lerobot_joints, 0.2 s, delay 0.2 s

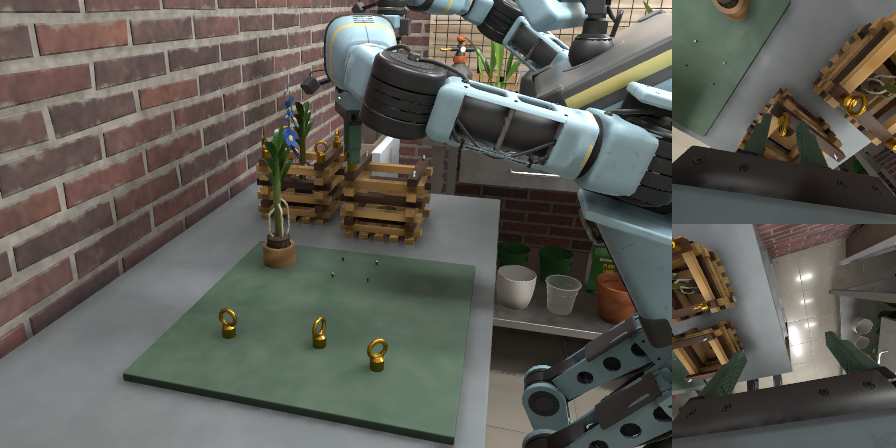R joints 158 41 -104 80 -64 106 -140, 534 -284 287, 0 0 -100, 0 -100 0, 110. L joints 135 18 -87 84 -77 99 -85, 529 55 165, 0 0 -100, 46 -89 0, 35. Torso joints 356. Base. Camera 253 1066 433, 27 -89 -36, -96 -29 0
{"right_j1.pos": 158.3, "right_j2.pos": 41.0, "right_j3.pos": -103.6, "right_j4.pos": 80.2, "right_j5.pos": -64.1, "right_j6.pos": 106.1, "right_j7.pos": -140.5, "right_grip.pos": 100, "left_j1.pos": 135.0, "left_j2.pos": 17.8, "left_j3.pos": -86.9, "left_j4.pos": 84.4, "left_j5.pos": -77.0, "left_j6.pos": 98.7, "left_j7.pos": -84.9, "left_grip.pos": 32, "t1.pos": 356.3, "forward.pos": 0.0, "left.pos": 0.0, "turn_left.pos": 0.0}

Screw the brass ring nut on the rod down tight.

{"right_j1.pos": 158.3, "right_j2.pos": 41.0, "right_j3.pos": -103.6, "right_j4.pos": 80.2, "right_j5.pos": -64.1, "right_j6.pos": 106.1, "right_j7.pos": -140.5, "right_grip.pos": 100, "left_j1.pos": 135.7, "left_j2.pos": 17.8, "left_j3.pos": -87.9, "left_j4.pos": 84.4, "left_j5.pos": -76.3, "left_j6.pos": 98.0, "left_j7.pos": -66.4, "left_grip.pos": 36, "t1.pos": 356.3, "forward.pos": 0.0, "left.pos": -0.1, "turn_left.pos": 0.0}
